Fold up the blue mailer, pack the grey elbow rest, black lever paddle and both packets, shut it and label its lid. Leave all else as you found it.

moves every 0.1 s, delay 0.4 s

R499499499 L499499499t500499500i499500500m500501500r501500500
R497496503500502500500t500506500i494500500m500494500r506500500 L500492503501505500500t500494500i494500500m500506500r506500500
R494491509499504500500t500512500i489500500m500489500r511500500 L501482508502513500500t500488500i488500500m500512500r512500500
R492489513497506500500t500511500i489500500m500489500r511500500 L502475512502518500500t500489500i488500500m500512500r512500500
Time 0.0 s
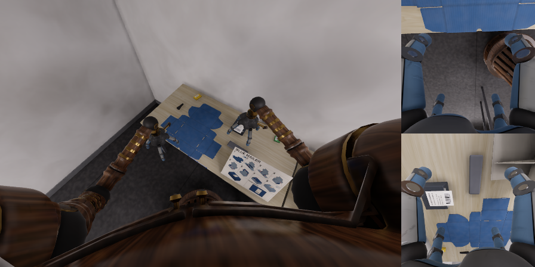C560 R578710377500600500401500485196t500390679i609500679m500609679r391500679e627646285 L432725355500600500599500515195t500610679i610500679m500390679r390500679e387659261

R491490515497507501500t500509500i489500500m500489500r511500500 L501474514502519500500t500491500i489500500m500511500r511500500e483483521
R491490515498506501500t500506500i489500500m500489500r511500500 L501475514503519499500t500494500i489500500m500511500r511500500e483482521
R491490514498506500500t500505500i489500500m500489500r511500500 L502476513503519499500t500495500i489500500m500511500r511500500e484483519
R491491514498507500500t500505500i489500500m500489500r511500500 L502476512502518499500t500495500i489500500m500511500r511500500e487483519
R490491514498507500500t500507500i489500500m500489500r511500500 L502477512502518498500t500493500i489500500m500511500r511500500e488483519
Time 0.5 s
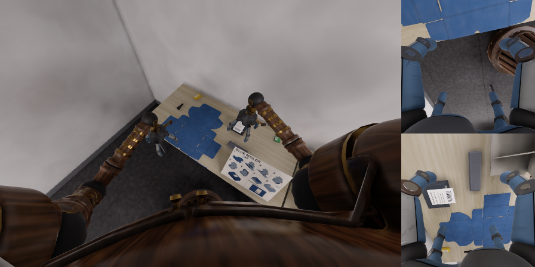C560 R576707382499600497400499492176t500402679i598500679m500598679r402500679e625646290 L432717360500600503600500494175t500598679i597500679m500403679r403500679e383656265

R489491512498506501500t500508500i489500500m500489500r511500500 L501479513502519498500t500492500i489500500m500511500r511500500e488483518
R486490509498506501500t500508500i489500500m500489500r511500500 L501480513503519498500t500491500i489500500m500511500r512500500e489483518
R486489505498506500500t500508500i489500500m500489500r511500500e495493517 L501480514503518498500t500491500i488500500m500512500r512500500e490482517
R486487499498506500500t500509500i489500500m500489500r511500500e502488515 L501481513502518498500t500491500i488500500m500512500r512500500
R486486495498507501500t500509500i488500500m500488500r512500500e507485513 L502482513502519498500t500491500i488500500m500512500r512500500
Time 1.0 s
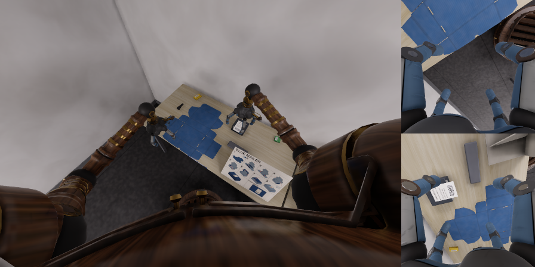C560 R571702390498600492400498505150t500412679i581500679m500581679r419500679e620643302 L434704367503600506591500459149t500588679i581500679m500419679r419500679e375646275

R487486493498507501500t500509500i488500500m500488500r512500500e508484512 L502482513502519498500t500491500i488500500m500512500r512500500
R488485492498506501500t500509500i488500500m500488500r512500500e508484513 L501483513502518498500t500490500i488500500m500512500r512500500
R488485492497506501500t500511500i487500500m500487500r513500500e507483513 L501484513502518498500t500488500i488500500m500512500r512500500
R488485494497506501500t500512500i487500500m500487500r513500500e506482515 L501485514501518497500t500488500i487500500m500513500r513500500
R487485496497506501500t500512500i487500500m500487500r513500500e505481516 L502486514501519497500t500488500i487500500m500513500r513500500
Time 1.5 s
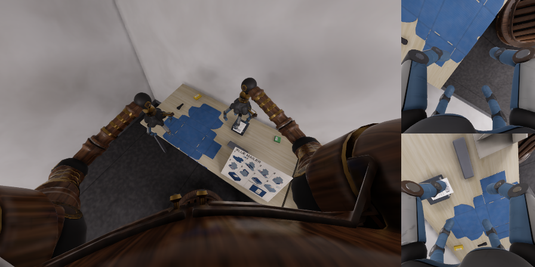C560 R563695390496599488402498519116t500427679i563500679m500563679r437500679e621637310 L435693376510599508568499426114t500572679i562500679m500438679r439500679e368634285

R486485497497506501500t500513500i487500500m500487500r513500500e504481517 L501488513501519498500t500487500i487500500m500513500r513500500
R486484499497506501500t500513499i487500499m500487499r513500499e503479518 L501487513501518498500t500487500i487500500m500513500r513500500
R487485500497507501500t500513499i487500499m500487499r513500499e502478519 L501488514501518497500t500487500i488500500m500512500r512500500
R486486501497507501500t500513500i494500500m500494500r506500500e501478519 L502489514501519497500t500487499i494500499m500506499r506500499
R486486503498506501500t500512500i495500500m500495500r505500500e497483518 L502490513501519497500t500487499i495500499m500505499r505500499
